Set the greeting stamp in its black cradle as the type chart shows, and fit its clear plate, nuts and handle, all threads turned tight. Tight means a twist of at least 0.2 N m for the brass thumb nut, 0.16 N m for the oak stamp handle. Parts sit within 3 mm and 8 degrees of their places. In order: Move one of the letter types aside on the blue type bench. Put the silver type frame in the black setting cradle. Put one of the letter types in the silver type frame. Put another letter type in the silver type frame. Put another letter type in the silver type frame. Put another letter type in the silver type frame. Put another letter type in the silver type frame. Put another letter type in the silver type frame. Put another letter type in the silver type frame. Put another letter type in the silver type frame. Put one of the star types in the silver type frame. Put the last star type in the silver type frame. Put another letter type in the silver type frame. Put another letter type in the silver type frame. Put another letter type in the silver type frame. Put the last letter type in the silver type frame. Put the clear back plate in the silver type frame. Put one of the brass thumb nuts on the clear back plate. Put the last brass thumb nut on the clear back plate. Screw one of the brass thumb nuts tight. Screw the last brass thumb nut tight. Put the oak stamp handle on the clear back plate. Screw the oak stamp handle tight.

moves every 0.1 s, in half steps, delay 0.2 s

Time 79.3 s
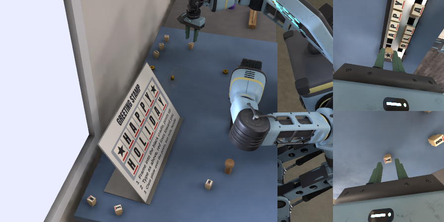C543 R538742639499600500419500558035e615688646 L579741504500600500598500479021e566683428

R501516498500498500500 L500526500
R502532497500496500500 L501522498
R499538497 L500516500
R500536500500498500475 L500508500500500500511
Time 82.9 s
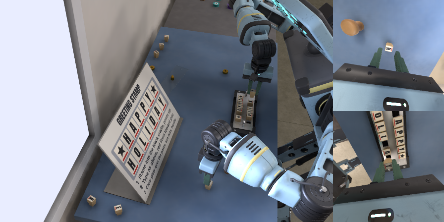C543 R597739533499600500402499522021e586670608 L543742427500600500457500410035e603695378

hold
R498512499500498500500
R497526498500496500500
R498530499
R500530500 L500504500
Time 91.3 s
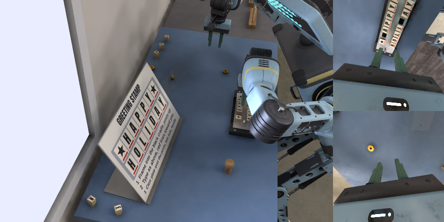C543 R559725601500600500408500538035e605682660 L583727498500600501599500490032e583674417

R438498515500598500500e476490482 L462496378500500500500e588532407
R438498515500598500500e474490481 L462496381e587532423
R436500514502598501500e474490478 L464496389e577530440
R436498514502598501500e472492477 L468496401e566522457
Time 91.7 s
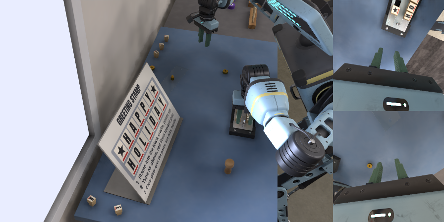C543 R548724604500600499447501585035e601680658 L576726475500600501599500490032e597679400

R438498515500598500500e471490474 L475498427
R438500515500600500500 L484498454
R438498515502600501500 L491498480
R438500515502598501500 L496500495
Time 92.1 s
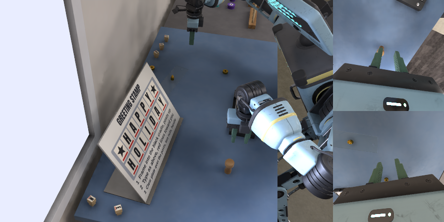C543 R532724607500600499530501595035e593678651 L569726452500600501599500490032e613684389

R438498515502596501500 L498500499
R438500515500598500500
R438500515500598500500e468490458
R436498514502598501500
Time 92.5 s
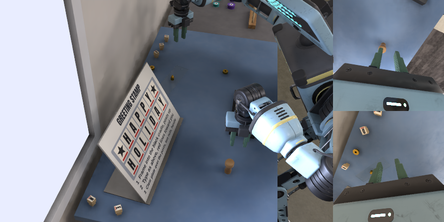C543 R520723611500600500582500557035e588677645 L568726450500600501599500490032e613684389

R436496514502598501500
R439504513500598500500
R439520513502594501500
R445540512502588501500
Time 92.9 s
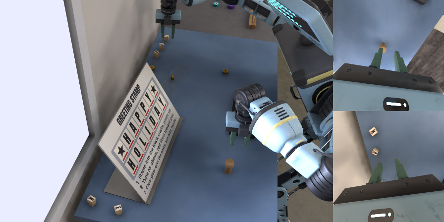C543 R506723614500600500599500485035e579676635 L568725450500600501600500490032e613685389

R460564510502564501500
R477578507502536501500
R491566503500514500500
R497544501499504502500
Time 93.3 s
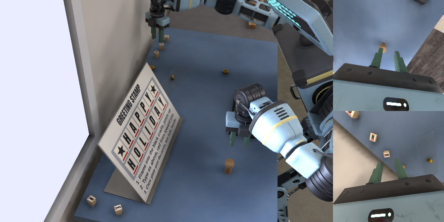C543 R494734617500600500568500427035e570684621 L568725450500600501600500490032e613685389

R500522500
hold
hold
hold
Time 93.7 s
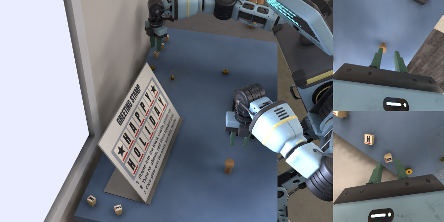C543 R493742617499600500565500424035e570687622 L568725450500600501600500490032e613685389

R502516501
R502532501500498500500
R502538501
R500534500500500500475
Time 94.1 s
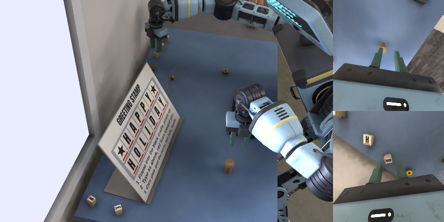C543 R494744617499600500565500424035e571688623 L568725450500600501600500490032e613685389

R502520501
R500506500
hold
R500498500
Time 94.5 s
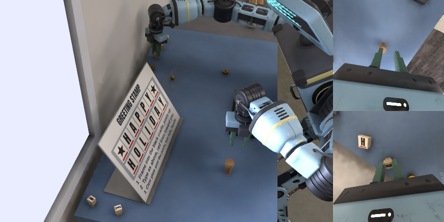C543 R494750618499600500566500425021e571691623 L568725450500600501600500490032e613685389

R500482500
R501462498500496500500
R512440489500486500500
R528430475500472500500
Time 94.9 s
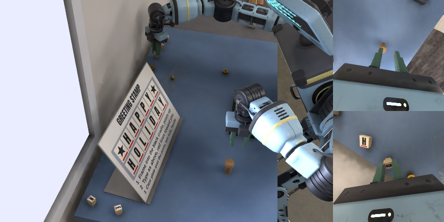C543 R494747618499600500566500425021e571690623 L568725450500600501600500490032e613685389

R545448460500454500500
R557476449501438498500e530472543
R565492440498428499500e529476540
R577496428498418499500e529488540
